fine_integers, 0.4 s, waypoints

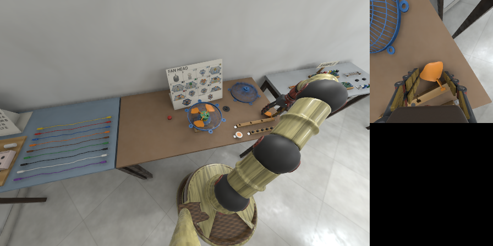R 485 -533 25, 8 13 -99, -47 -87 -15, 71. Base. Camera 43 175 792, 51 -7 -86, -15 -99 0
48503,-53296,2517,-29023,7339,-622,7123,0,0,0

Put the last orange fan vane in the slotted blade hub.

48509,-53276,2320,-29016,7339,-603,3125,-2,0,0
